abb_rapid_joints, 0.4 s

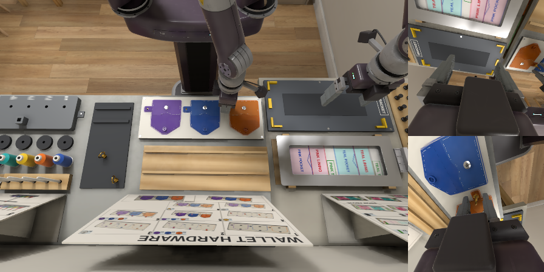R joints -47 31 30 90 0 29 145, 331 109 51, 0 0 -100, -99 15 0, 32. L joints 35 18 20 98 0 45 -35, 378 412 177, 0 0 -100, 0 -100 0, 94. Torso joints 750. Base. Camera 654 41 682, -32 -1 -95, -1 100 0
T_ROB_R: MoveAbsJ [-47.5,31.4,29.6,90.0,0.5,28.8,145.5], vmax, fine, tool0;
T_ROB_R: g_MoveTo 31.6;
T_ROB_L: MoveAbsJ [34.9,17.5,19.9,97.8,0.0,44.8,-34.9], vmax, fine, tool0;
T_ROB_L: g_MoveTo 94.0;
Set_torso [749.8];
Set_base [0.0,0.0,0.0];

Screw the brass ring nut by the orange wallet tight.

T_ROB_R: MoveAbsJ [-47.4,31.1,29.8,90.0,0.3,28.8,94.8], vmax, fine, tool0;
Set_base [0.1,0.2,0.0];
